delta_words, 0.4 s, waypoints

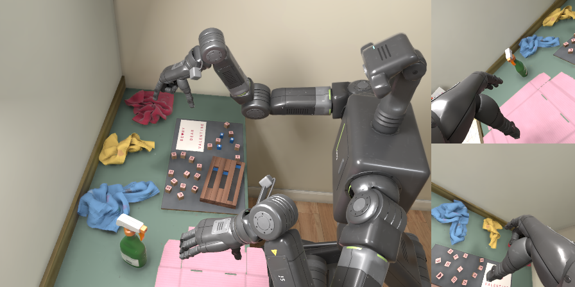R -75 673 860, 0 100 0, -98 0 22, 69, tips 15 -11 123, 15 103 124, 6 44 75, -10 40 67, -22 39 60. L 51 738 411, 0 100 0, 98 0 -22, 96, tips 15 12 123, 21 -106 124, 4 -106 125, -13 -107 122, -28 -104 102. Base. Camera 1014, 6 70 71, 100 -8 0

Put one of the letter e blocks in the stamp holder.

R right 5 down 37 away 16 ccw 13 close 28t500518501i500477501m500500500r500500499l500500500 L right 0 tipaway 0 B500500500
